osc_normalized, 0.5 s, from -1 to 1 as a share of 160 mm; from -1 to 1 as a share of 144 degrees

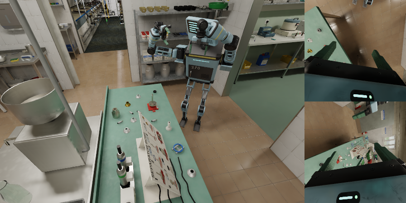R 347 -309 494, 61 70 -36, 31 21 93, 110. L 433 -15 433, 0 0 -100, 0 100 0, 110. Base. Camera 1675 154 875, -70 -34 -62, -42 91 -2

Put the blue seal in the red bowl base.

[0.193, 0.268, -0.469, -0.087, 0.141, 0.007, -1.00, 0.000, 0.000, 0.000, 0.000, 0.000, 0.000, -1.00, 0.000, 0.000, 0.000]
